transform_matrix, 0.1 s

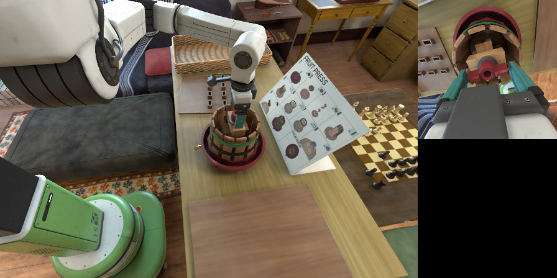R 656 153 219, -1 1 -100, -13 -99 -1, 94. Base. Camera 482 -269 705, 10 57 -82, 98 -19 -1
matrix: 0.992 -0.126 -0.006 0.656 -0.126 -0.992 0.008 0.153 -0.007 -0.007 -1.000 0.219; gripper: 0.094
base: 0.000 0.000 0.000

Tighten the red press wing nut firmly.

matrix: 0.992 -0.125 -0.006 0.656 -0.125 -0.992 0.008 0.154 -0.007 -0.007 -1.000 0.218
